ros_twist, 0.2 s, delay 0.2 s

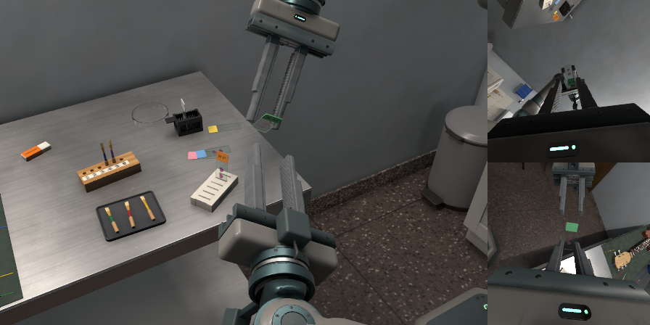R 579 -327 255, 56 37 -74, 81 -45 38, 25. L 622 -231 256, -46 -89 6, 80 -38 46, 38. Camera 889 207 678, -35 -69 -64, -88 47 -2

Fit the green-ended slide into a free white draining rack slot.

right_twist: {linear: {x: 0.001, y: 0.005, z: 0.002}, angular: {x: 0.00, y: 0.00, z: 0.00}}
right_gripper: {position: 0.023}
left_twist: {linear: {x: -0.003, y: -0.003, z: 0.001}, angular: {x: 0.00, y: 0.00, z: 0.00}}
left_gripper: {position: 0.038}
